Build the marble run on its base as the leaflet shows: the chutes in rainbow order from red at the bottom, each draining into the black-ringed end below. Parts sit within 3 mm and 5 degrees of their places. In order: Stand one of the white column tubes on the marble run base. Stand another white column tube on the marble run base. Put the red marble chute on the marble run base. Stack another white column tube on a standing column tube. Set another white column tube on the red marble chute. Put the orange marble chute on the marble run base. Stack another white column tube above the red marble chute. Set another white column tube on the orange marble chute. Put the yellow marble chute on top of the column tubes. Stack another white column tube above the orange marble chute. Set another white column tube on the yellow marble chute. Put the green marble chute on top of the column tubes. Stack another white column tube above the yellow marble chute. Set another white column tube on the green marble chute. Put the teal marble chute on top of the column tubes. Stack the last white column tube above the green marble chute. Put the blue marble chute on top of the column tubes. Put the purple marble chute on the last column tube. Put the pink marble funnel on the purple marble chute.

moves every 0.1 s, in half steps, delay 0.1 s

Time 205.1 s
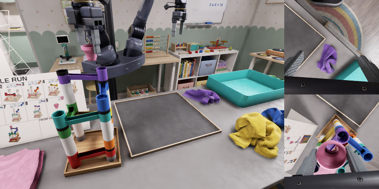C530 R452530376501600500586500449055e430465445 L554532498500600500555500583110e523461562

R410502466499484502500
R435510473499488502500
R460518481
R484514492499498502500
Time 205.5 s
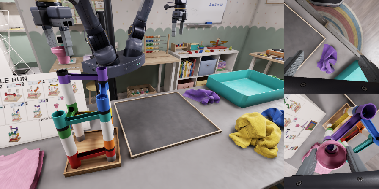C530 R433531369501600500592499460055e428467443 L554532498500600500555500583110e523461562

R497506497
hold
hold
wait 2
R504500499
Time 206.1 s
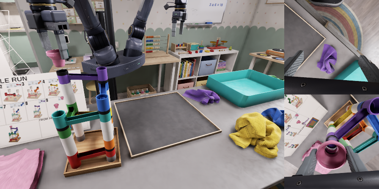C530 R431532368500600500592500461055e428467442 L554532498500600500555500583110e523461562

hold
hold
R503500499
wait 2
R503514499
R504528499
R504528499
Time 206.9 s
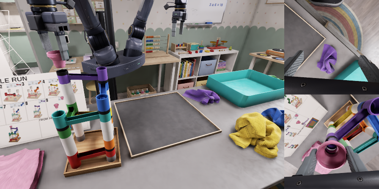C530 R431534368500600500592500461055e428467442 L554532498500600500555500583110e523461562

R503520499
R503516499
R503514499
R503510499
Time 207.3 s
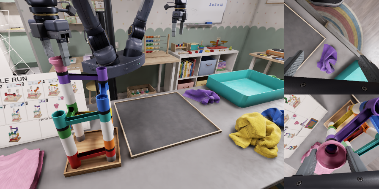C530 R431539368500600500592500461055e428467441 L554532498500600500555500583110e523461562

hold
hold
R503502499500500500513
hold
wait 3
